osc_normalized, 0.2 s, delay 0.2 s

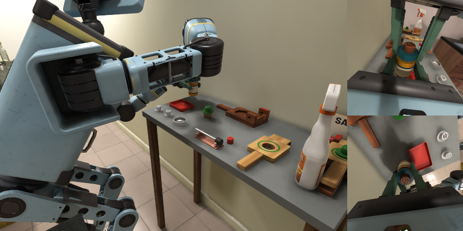R 545 18 127, -2 -1 -100, -100 7 2, 41. L 546 15 93, 15 -97 -19, -99 -15 -2, 44. Base. Camera 61 -754 366, 40 82 -42, 89 -46 -4

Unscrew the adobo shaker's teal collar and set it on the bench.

[0.003, 0.000, 0.003, 0.006, -0.005, 0.663, 0.42, 0.000, 0.000, 0.000, 0.000, 0.000, 0.000, 0.38, 0.000, 0.000, 0.000]
